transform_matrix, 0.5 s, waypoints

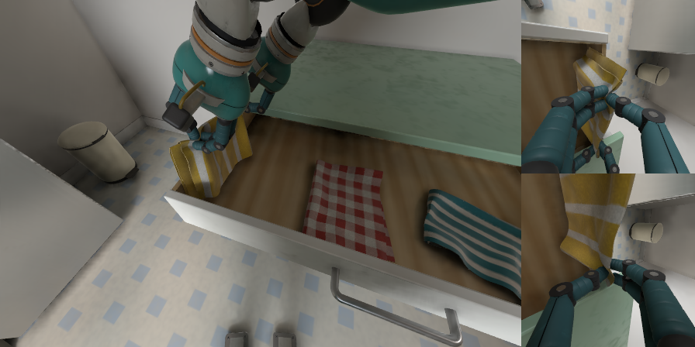R 550 50 824, 25 55 -80, 24 77 60, 0, tips 0 -8 143, 12 8 145, -12 9 146. L 412 105 849, 21 45 -87, 29 82 50, 0, tips 0 5 142, 12 -8 145, -12 -7 145. Base. Head 0 52. Camera 184 0 1037, 62 0 -78, 0 -100 0
right matrix: -0.938 0.245 0.246 0.550 0.343 0.765 0.545 0.050 -0.055 0.596 -0.801 0.824; gripper: 0.000; thumb: 0.000 -0.008 0.143; index: 0.012 0.008 0.145; middle: -0.012 0.009 0.146
left matrix: -0.935 0.287 0.209 0.412 0.353 0.818 0.454 0.105 -0.040 0.498 -0.866 0.849; gripper: 0.000; thumb: 0.000 0.005 0.142; index: 0.012 -0.008 0.145; middle: -0.012 -0.007 0.145
base: 0.000 0.000 0.000
head: -0.001 0.901

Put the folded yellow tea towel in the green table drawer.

right matrix: -0.938 0.245 0.247 0.547 0.344 0.762 0.549 0.040 -0.054 0.599 -0.799 0.808; thumb: 0.000 0.007 0.135; index: 0.012 -0.005 0.139; middle: -0.012 -0.006 0.138
left matrix: -0.935 0.287 0.209 0.409 0.353 0.818 0.454 0.095 -0.041 0.498 -0.866 0.835; thumb: 0.000 -0.009 0.134; index: 0.012 0.005 0.139; middle: -0.012 0.006 0.139
head: -0.002 0.901
